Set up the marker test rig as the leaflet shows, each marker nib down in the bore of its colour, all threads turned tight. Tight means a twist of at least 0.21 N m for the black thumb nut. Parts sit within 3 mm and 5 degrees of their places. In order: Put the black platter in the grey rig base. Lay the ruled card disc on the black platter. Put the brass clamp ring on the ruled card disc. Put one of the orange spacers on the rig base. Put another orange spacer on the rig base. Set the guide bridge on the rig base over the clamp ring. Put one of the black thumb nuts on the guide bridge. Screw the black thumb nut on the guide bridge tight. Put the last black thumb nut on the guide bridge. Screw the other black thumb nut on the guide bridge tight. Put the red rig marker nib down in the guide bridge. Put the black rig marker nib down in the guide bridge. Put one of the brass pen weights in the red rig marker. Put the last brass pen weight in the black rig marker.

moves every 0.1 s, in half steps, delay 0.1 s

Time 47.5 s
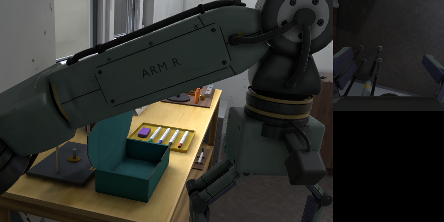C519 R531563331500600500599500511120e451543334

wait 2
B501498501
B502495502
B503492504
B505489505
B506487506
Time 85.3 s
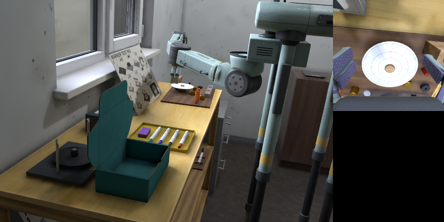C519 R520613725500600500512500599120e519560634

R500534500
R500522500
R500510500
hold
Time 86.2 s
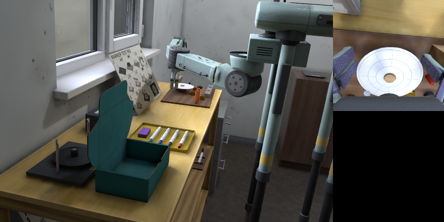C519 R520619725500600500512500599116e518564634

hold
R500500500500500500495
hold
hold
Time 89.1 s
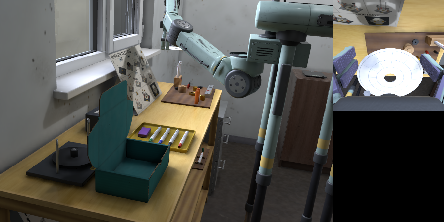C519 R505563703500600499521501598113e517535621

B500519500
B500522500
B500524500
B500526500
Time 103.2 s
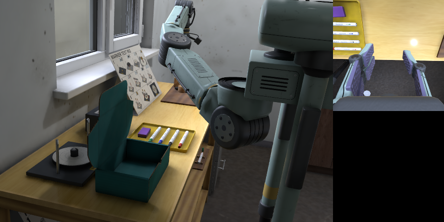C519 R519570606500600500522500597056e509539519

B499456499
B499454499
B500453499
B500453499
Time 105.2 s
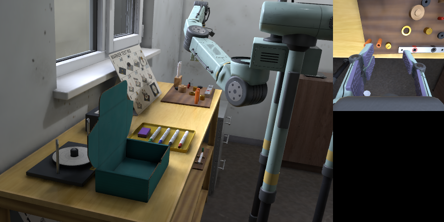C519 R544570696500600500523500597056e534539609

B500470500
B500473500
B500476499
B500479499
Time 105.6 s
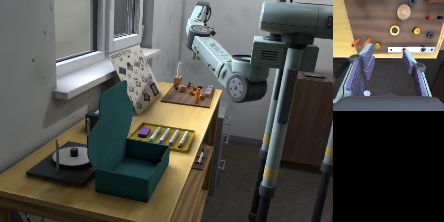C519 R547570707500600500523500597056e537539621

B500481500
B500484500
B500487500
B500491500
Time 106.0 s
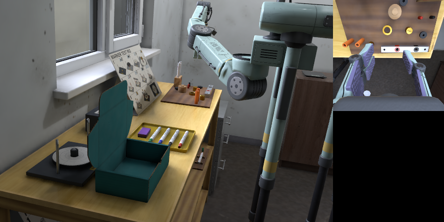C519 R549570715500600500524500597056e539539629

B500494500
hold
hold
hold
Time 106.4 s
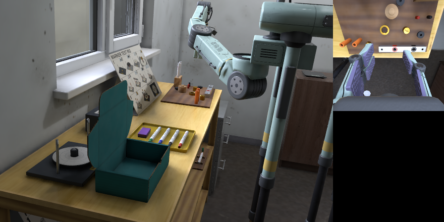C519 R550570717500600500524500597056e540539632

R499512498
R498528499
R495554495
R492576494
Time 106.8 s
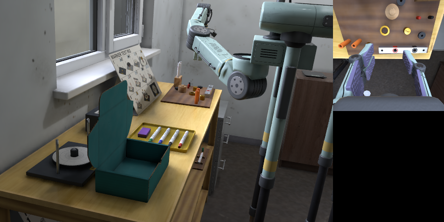C519 R549574716500600500524500597056e538540631

R492592494e457540487
R491600492
R491602492
R491598492
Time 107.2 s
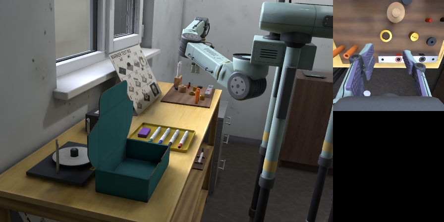C519 R548593715500600500524500597056e529548629

R492588494e474540491
R494572493
R495550495
R498532499
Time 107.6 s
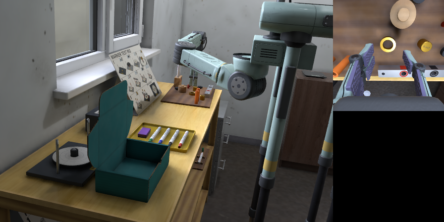C519 R546608714500600500523500597056e524557627

R498512501
R499504498
hold
R500500500
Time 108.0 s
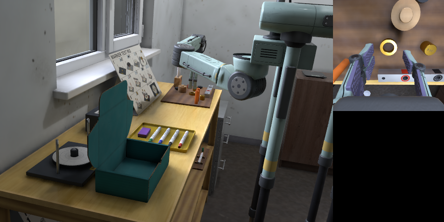C519 R546613713500600500524500597056e523559626

R500502500
R500514500
R500528500
R500540500
R500542500
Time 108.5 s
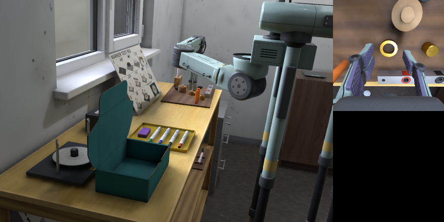C519 R546615713500600500524500597056e522561626

R500532500
R500520500e501500502
R500508500e501496502
R500502500
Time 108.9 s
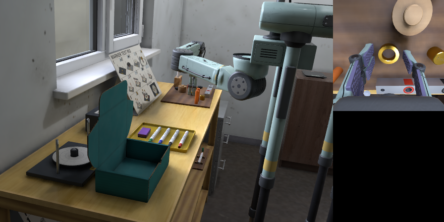C519 R546622713500600500524500597056e522564626

hold
R500500500500500500471
R500500500
hold
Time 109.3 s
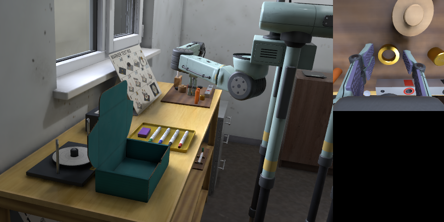C519 R546623713500600500524500597055e522564626

hold
hold
hold
hold
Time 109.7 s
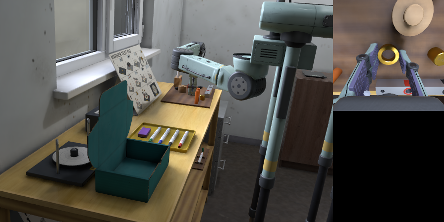C519 R546623713500600500524500597039e522564626

hold
R500488500
R498472499
R486444496
R474424489
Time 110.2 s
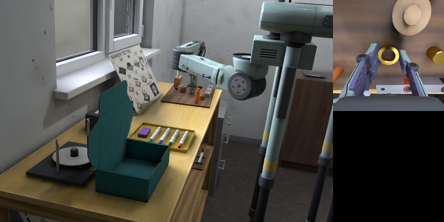C519 R546620713500600500524500597038e522563626

R462410484e489456482
R455410480e488454480
R448408479e490452480
R450410479e495454481
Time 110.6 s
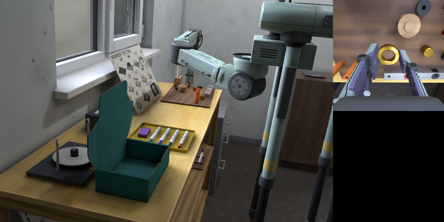C519 R540606711500600501524499597038e520555622

R448408477e497454482
R450412479e500460485
R448412479e505456488
R448412479e509456489
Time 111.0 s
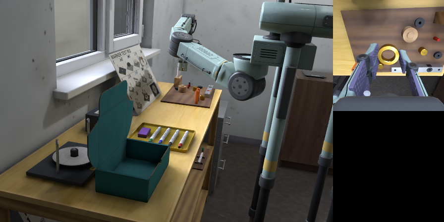C519 R528585706500600500524500597038e519546618

R457424481e510464493
R464434483e512470497
R474456489e511478501
R484474494
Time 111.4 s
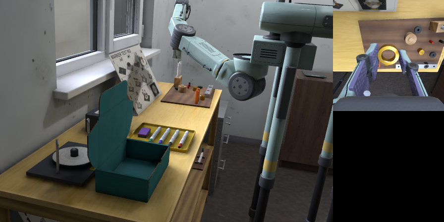C519 R519568702501600500524500597038e520538616

R493488498
hold
hold
hold
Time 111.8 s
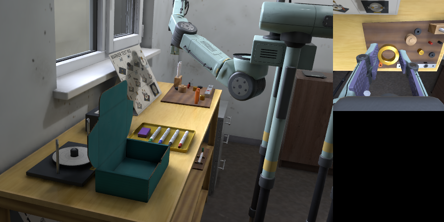C519 R517565701500600500524500597038e521536617

hold
B500502500
B500505500
B500509500
B500512500
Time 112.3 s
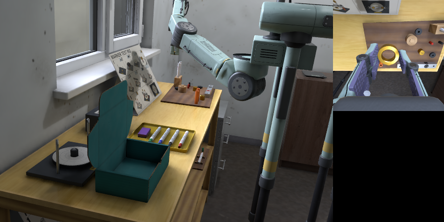C519 R517565700500600500524500597038e521536616

B500514500
B500517500
B500520500
B500522500
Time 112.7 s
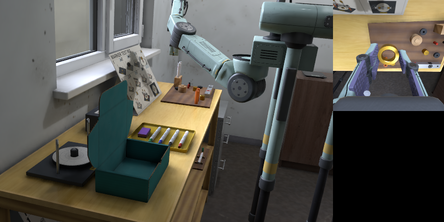C519 R515565694500600500524500597038e520536610

B500525501
B499528501
B499531500
B500532500
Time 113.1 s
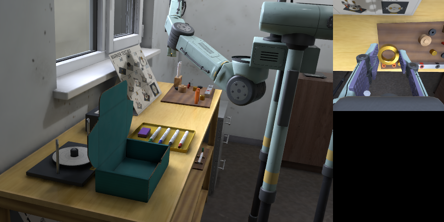C519 R512565683500600500523500597038e517536600

B500534500
B500536501
B500538501
B500539501
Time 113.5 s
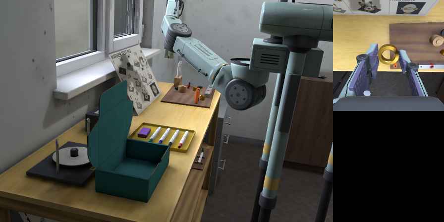C519 R508565669500600500523500597038e514536587

B499541500
B499543500
B500545500
B500546501
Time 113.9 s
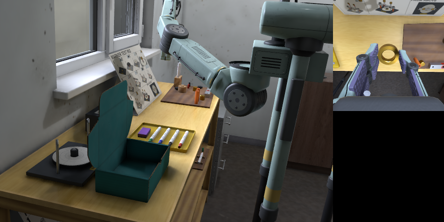C519 R504565652500600500523500597038e510536570

B500547501
B500547500
B500548500
B499549500
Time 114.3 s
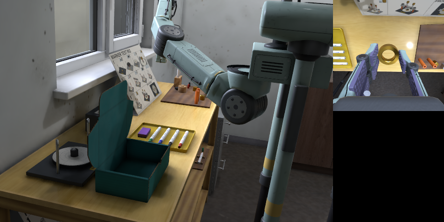C519 R499565633500600500523500597038e505536552

B499548501
B500548501
B500549501
B500548500
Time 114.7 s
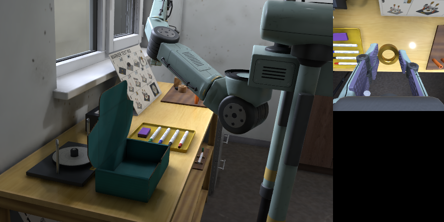C519 R495565616500600500523500597038e500536532

B499547500
B499547500
B500546501
B500545501
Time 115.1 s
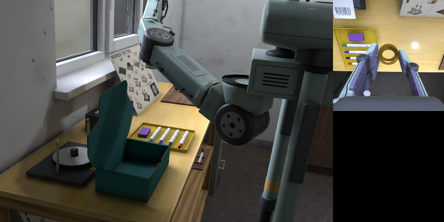C519 R489565595500600500523500597038e495536513

B500544501
B499543500
B500541500
B500539500
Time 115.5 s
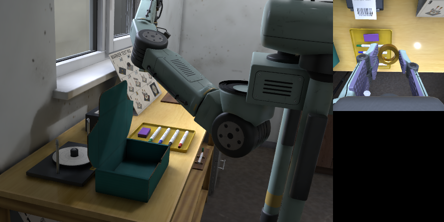C519 R485565577500600500523500597038e491536495

B500537501
B499535501
B499533500
B500531500
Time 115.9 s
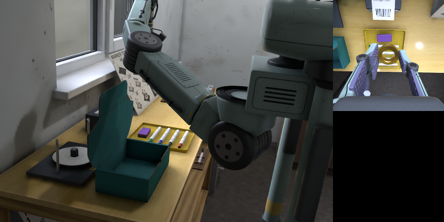C519 R481565562500600500522500597038e487536480

B500529500
B500526500
B500523500
B500521500
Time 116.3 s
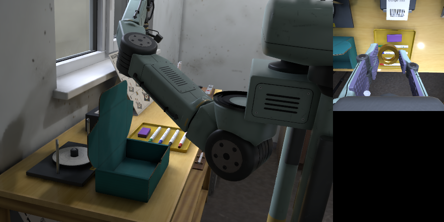C519 R478565551500600500523500597038e484536468

B500518501
B500515501
B500512500
B500510500
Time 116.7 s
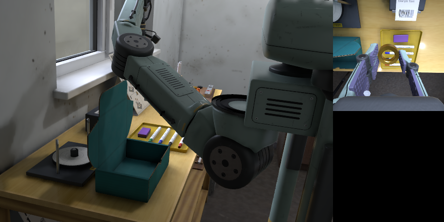C519 R476565544500600500522500597038e482536461

B500507500
hold
hold
hold
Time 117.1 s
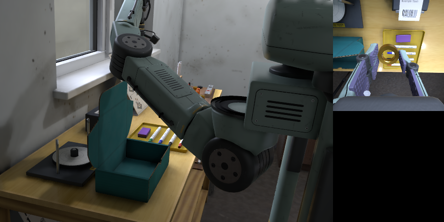C519 R476565542500600500522500597038e481536458

R490498488
R480496473
R461498451500502500500
R446506434
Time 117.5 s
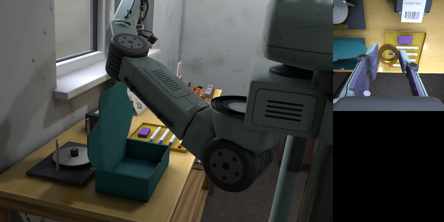C519 R473565538500600500522500597038e479536455

R433522426499504498500e440510421
R429540427499504498500
R432552430
R432560430498502501500
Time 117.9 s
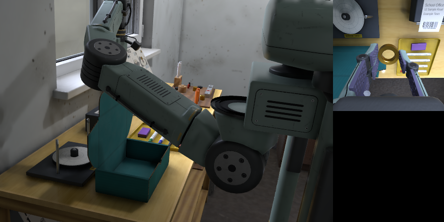C519 R462569526500600501525499597038e467538440

R435564431
R440566434e465530427
R447570432
R455572430
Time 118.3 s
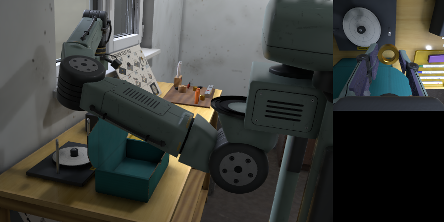C519 R448582511500600500526500597038e458546425

R459578430499496498500
R462580434
R472574446500496500500e487536439
R479568456e492530448
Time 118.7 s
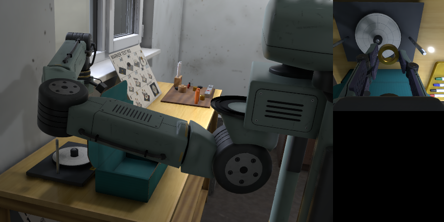C519 R439600496500600500524500597038e453555410

R488550472500498500500
R492532488
R497514497
hold
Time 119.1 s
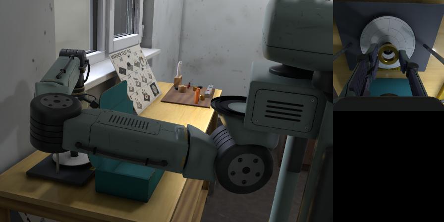C519 R437609491500600500523500597038e452561402

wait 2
R500500500
R500502500
R500506500
R500508500498500501500
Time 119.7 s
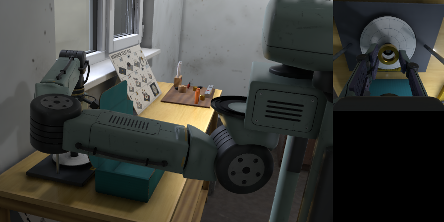C519 R437610491500600500523500597038e452561402

R500510500
R500512500
R500512500
R500512500
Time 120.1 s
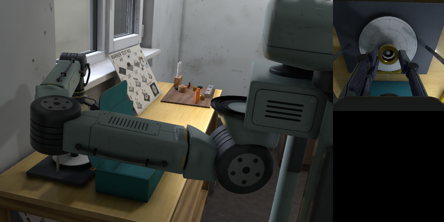C519 R437612491500600499523501597038e452562402

R500512500
R499512498
R500512500
R500512500
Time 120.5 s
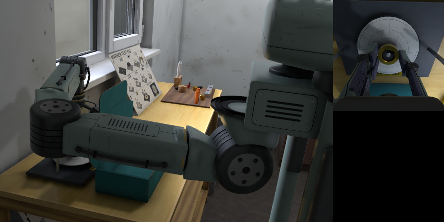C519 R436615490500600499523501597038e451563402

R500510500
R500510500
R500508500
R500506500500500500512
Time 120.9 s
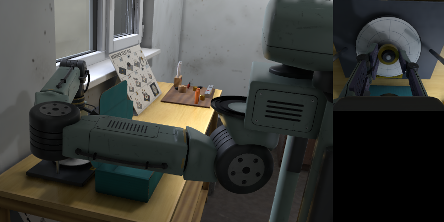C519 R436617490500600499523501597038e451565402

R500504500
hold
hold
hold
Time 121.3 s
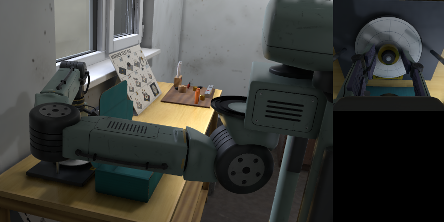C519 R436618490500600499523501597051e451565402

hold
R500486500e501486498
R501468502500500500481
R502446506
R508432512
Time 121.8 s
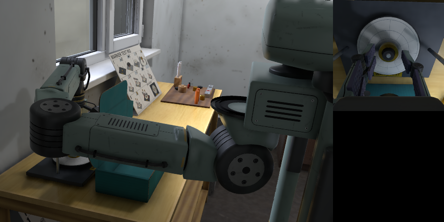C519 R437614491500600499523501597050e451563402

R513418525500502500500
R522412541500504500500e513448544
R530410554500506500500
R535414559500508500500
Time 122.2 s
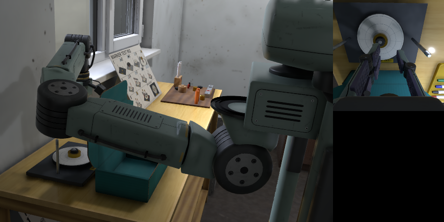C519 R440597497500600500524500597032e453555408

R542420559500510500500
R550424559500510500500
R560428558500512500500e530458562
R567434554500514500500
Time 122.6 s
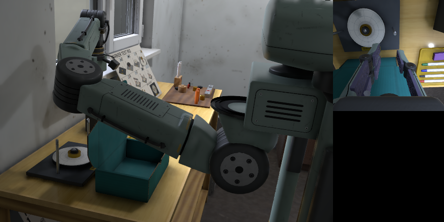C519 R447582508500600500530500595032e457546422

R573436552501514502500
R577442551500512500500
R579444552500512500500
R579448552500512500500e546468560
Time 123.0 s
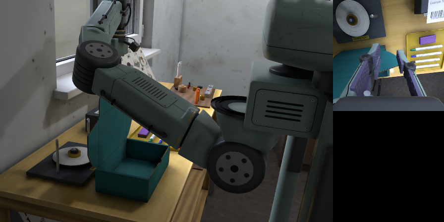C519 R464567520500600499540501592032e464539434

R585458557502512499500e549472561
R588470560502510499500e552480564
R585494563500510500500e552494564
R583512566500512500500
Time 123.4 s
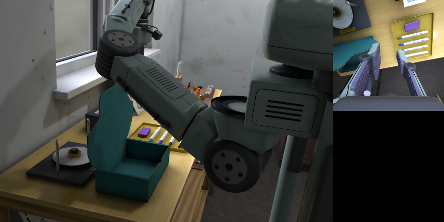C519 R481559532500600500547500588032e474534448

R583526564502512499500
R582534562502512499500
R572534554501510502500
R561530547501510502500
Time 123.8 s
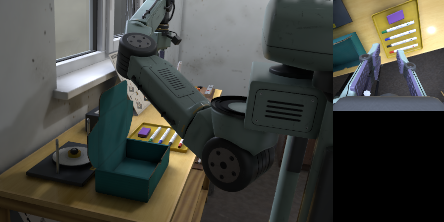C519 R498565545500600500554500584032e484536461

R542522532
R524514520502504499500
R511506509
hold
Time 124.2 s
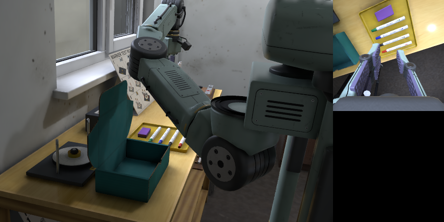C519 R506569551500600500558500582032e491539468

hold
hold
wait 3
B500497500
B500494500
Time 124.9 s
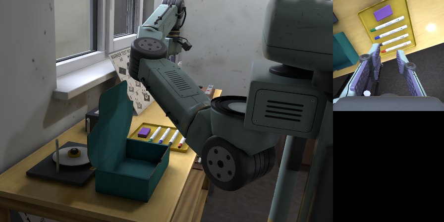C519 R506569551500600500558500582032e491539468

B500489500
B500486500
R500500500 B500482500
B500479500
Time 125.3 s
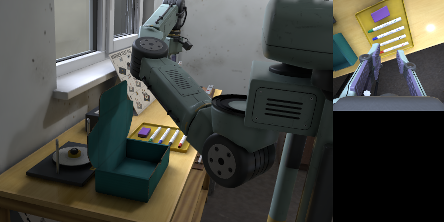C519 R507569554500600500558500582032e492539472

B500476500
B501472500
B501470500
B500467500
